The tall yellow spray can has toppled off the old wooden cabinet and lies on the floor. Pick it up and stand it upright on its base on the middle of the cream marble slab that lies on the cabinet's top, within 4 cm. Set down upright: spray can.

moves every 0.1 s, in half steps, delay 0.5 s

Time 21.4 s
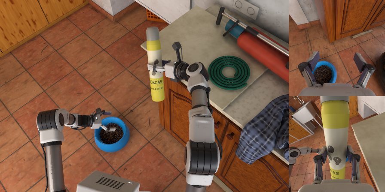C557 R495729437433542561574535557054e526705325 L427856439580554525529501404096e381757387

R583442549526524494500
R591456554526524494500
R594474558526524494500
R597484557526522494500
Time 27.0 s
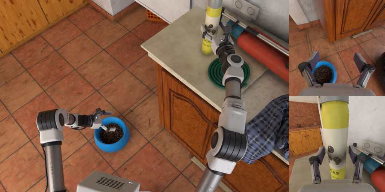C557 R553715470478500597597499522081e550717339 L427856439580554525529501404096e381757387

R507492461
R512486445494500499500
R514478432488500498500
R515470426482500495500
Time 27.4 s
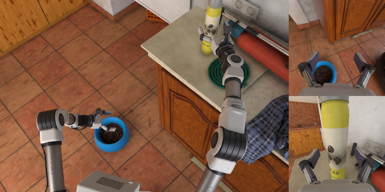C557 R553715470478500597597500522095e550717340 L427856439580554525529501404096e381757387

R513466430476498494500
R511466438470498493500
R511466449466500491500
R510468460466502491500
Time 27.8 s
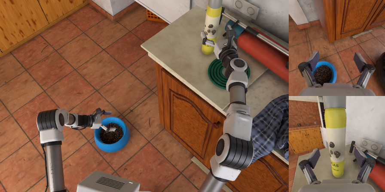C557 R555713461478503597597500522095e552714332 L427856439580554525529501404096e381757387

R507472470470502493500
R503478481476502494500
R500486491486500497500
R497492496494500499500
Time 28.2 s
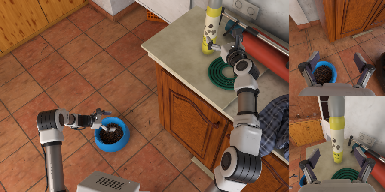C557 R558706447477521595597499523095e554711320 L427856439580554525529501404096e381757387

hold
R499498497
hold
hold
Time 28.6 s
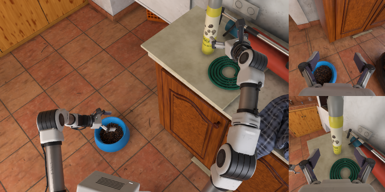C557 R559701442480540590597499522095e551710322 L427856439580554525529501404096e381757387

hold
hold
hold
hold
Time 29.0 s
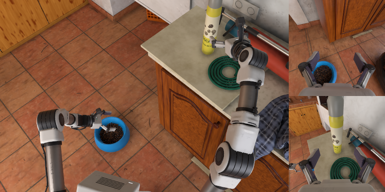C557 R559701442480541589597499522095e550710324 L427856439580554525529501404096e381757387

hold
hold
hold
hold
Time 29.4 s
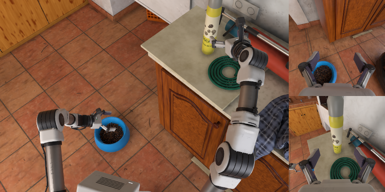C557 R559701442480541589597499522095e550710324 L427856439580554525529501404096e381757387

hold
hold
hold
hold
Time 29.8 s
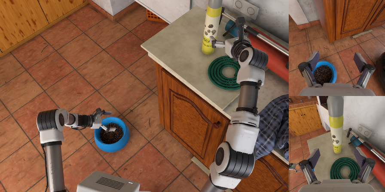C557 R559701442480541589597499522095e550710324 L427856439580554525529501404096e381757387

done
